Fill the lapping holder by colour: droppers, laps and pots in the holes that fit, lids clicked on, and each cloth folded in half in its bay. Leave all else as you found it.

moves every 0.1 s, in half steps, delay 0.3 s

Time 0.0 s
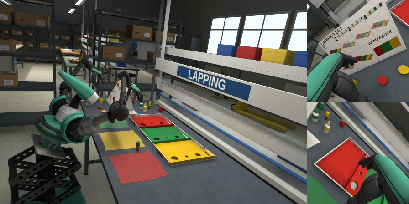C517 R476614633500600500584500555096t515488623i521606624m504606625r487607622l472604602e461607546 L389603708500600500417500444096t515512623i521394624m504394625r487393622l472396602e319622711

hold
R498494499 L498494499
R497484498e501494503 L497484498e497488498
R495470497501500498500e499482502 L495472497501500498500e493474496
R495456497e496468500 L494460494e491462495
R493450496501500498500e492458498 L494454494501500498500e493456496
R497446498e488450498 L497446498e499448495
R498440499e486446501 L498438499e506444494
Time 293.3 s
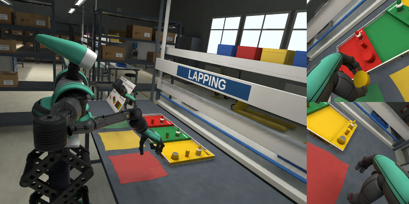C517 R510627469500600500594500533060t515509624i523585625m507584625r490540566l478539560e429578399 L474629617500600500412500452037t516481624i524429625m506429625r490457556l478459551e378596646

L573496436501520498500t500479495m500509497
L573496436499520497500
L573496436498522499500
L572496438498520499500
L564496444501518498500
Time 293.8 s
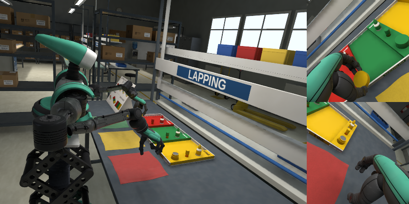C517 R510627469500600500595500533060t515509624i523585625m507584625r490540566l478539560e429578399 L495628599499600500405499470037t516481624i524429625m506429625r490457556l478459551e407606638

L554496455501514498500
L538498466499512497500
L527498476498508499500
L514500487
hold
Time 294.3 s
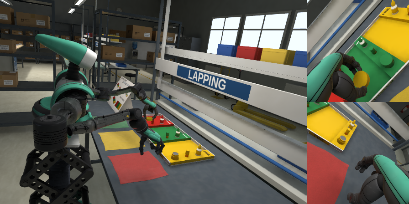C517 R510627469500600500594500533060t515509624i523585625m507584625r490540566l478539560e429578399 L511627585499600500401499485037t515481624i524429625m506429625r490457556l478459551e422607629

L500500500501500498500
hold
hold
B500498500
B499493501
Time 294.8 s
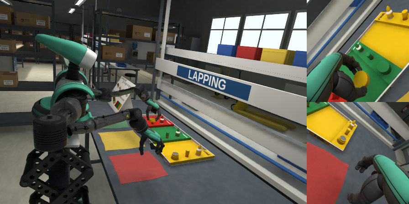C517 R510627469500600500594500533060t515509624i523585625m507584625r490540566l478539560e429578399 L514627582500600500401500488037t515481624i524429625m506429625r490457556l478459551e424607627

B498485501
B496476502
B495468503
B494461504
B493456504
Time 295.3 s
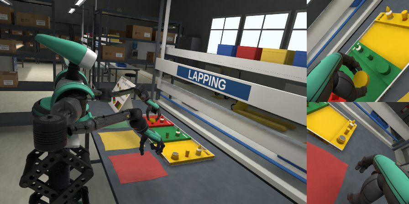C517 R511627466500600500594500533060t515509624i523585625m507584625r490540566l478539560e430578394 L515628580500600499401500488037t515481624i524429625m506429625r490457556l478459551e425607622

B493452504
B492449505
B492446505
B492446505
B492446504
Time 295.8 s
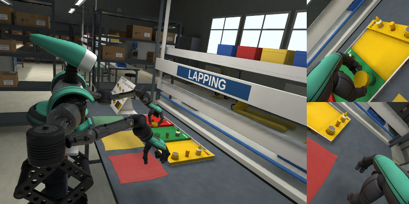C517 R516627446500600500594500534060t515509624i523585625m507584625r490540566l478539560e437578372 L519627560500600500401500487037t515481624i524429625m506429625r490457556l478459551e429607600

B492449504
B493452504
B494457504
B494463504
B495470503
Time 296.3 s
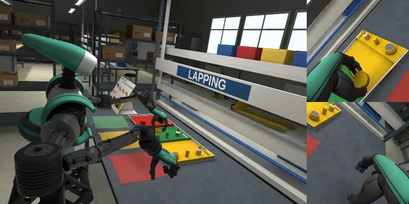C517 R524627421500600500593500536060t515509624i523585625m507584625r490540566l478539560e446578347 L524627535500600500401500485037t515481624i524429625m506429625r490457556l478459551e433607575

B496477502
B498485501
hold
hold
L499500506
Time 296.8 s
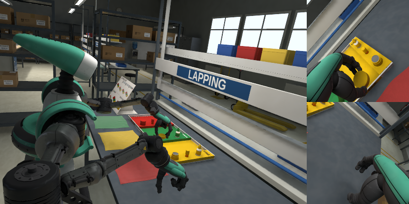C517 R529627406500600500593500537060t515509624i523585625m507584625r490540566l478539560e451578333 L528627520500600500401500484037t515481624i524429625m506429625r490457556l478459551e436607561

hold
hold
hold
hold
hold
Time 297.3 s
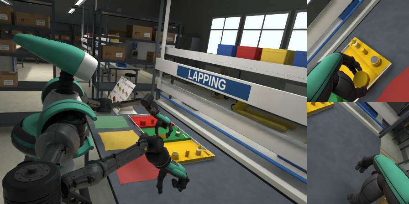C517 R529627407500600500593500537060t515509624i523585625m507584625r490540566l478539560e451578333 L528627521500600500401500484037t515481624i524429625m506429625r490457556l478459551e436607561

hold
L505502499
L515506495
L525512489500502500500t500479495
L533516487
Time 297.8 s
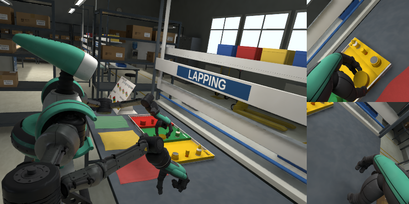C517 R529627406500600500593500537060t515509624i523585625m507584625r490540566l478539560e451578333 L528627520500600500401500484037t515481624i524429625m506429625r490457556l478459551e436607561

L541520484500502500500
L547522483500502500500
L549524482501504498500
L549524482
L544522484499502497500
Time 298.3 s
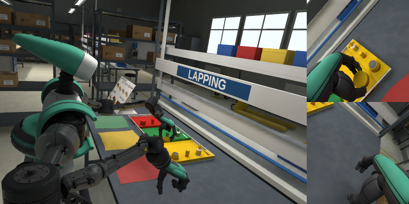C517 R529627406500600500593500537060t515509624i523585625m507584625r490540566l478539560e451578333 L536631517499600500401499485037t514481624i524429625m506429625r490457556l478459551e442608555

L537518487
L527514490
L518508492500502500500
L509504496
hold
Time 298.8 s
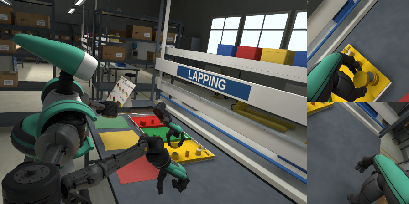C517 R529627406500600500593500537060t515509624i523585625m507584625r490540566l478539560e451578333 L547637513500600500401500487037t514481624i524429625m506429625r490457556l478459551e449608548

L500500500
hold
Lt503479495
L500502500t503473493i498514497m500513496
L499506497t503471492i498515497m500514495
L499510497t503471492
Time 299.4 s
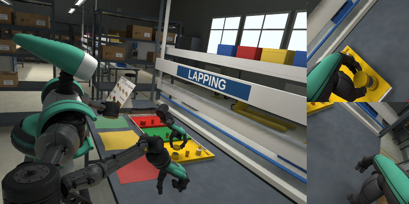C517 R529627406500600500593500537060t515509624i523585625m507584625r490540566l478539560e451578333 L549638512500600500401500488037t514481624i524429625m506429625r490457556l478459551e450608547

L500510496
L499510497
L499512497
L498512499
L498512499
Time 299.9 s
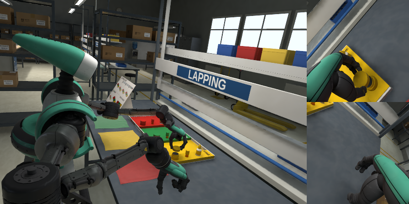C517 R529627406500600500593500537060t515509624i523585625m507584625r490540566l478539560e451578333 L549640512500600500401500488037t515480624i523429626m506429625r490457556l478459551e449609547

L498512499
L501510498
L500508500
L500506500
L500506500
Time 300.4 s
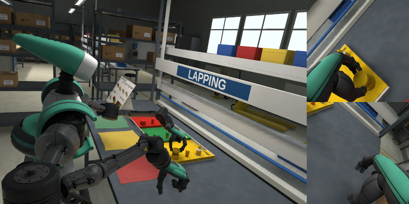C517 R529627406500600500593500537060t515509624i523585625m507584625r490540566l478539560e451578333 L548643511500600500401500488037t515480624i523429626m506429625r490457556l478459551e449610547

L500506500
L500506500
L500506500
L500506500
L498506499
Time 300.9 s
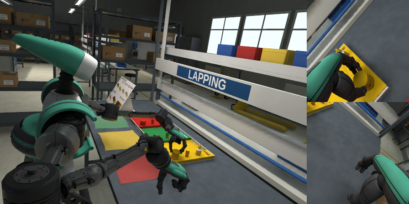C517 R529627406500600500593500537060t515509624i523585625m507584625r490540566l478539560e451578333 L549645511500600500401500488037t515480624i523429626m506429625r490457556l478459551e449611546

L500506500
L500504500
L500504500
hold
L500504500
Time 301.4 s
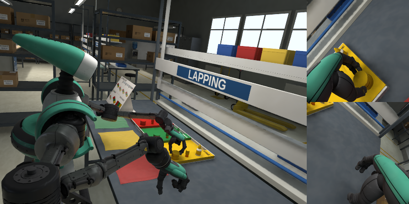C517 R529627406500600500593500537060t515509624i523585625m507584625r490540566l478539560e451578333 L549646511500600500401500488037t515480624i523429626m506429625r490457556l478459551e449611546

L500504500
L500504500
L500506500
hold
L500500500
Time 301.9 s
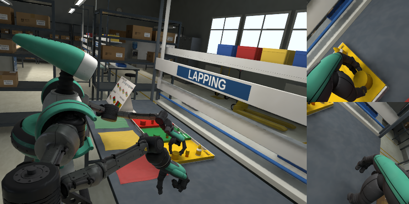C517 R529627406500600500593500537060t515509624i523585625m507584625r490540566l478539560e451578333 L549647511500600500401500488037t515480624i523429626m506429625r490457556l478459551e448612546

hold
hold
hold
hold
hold
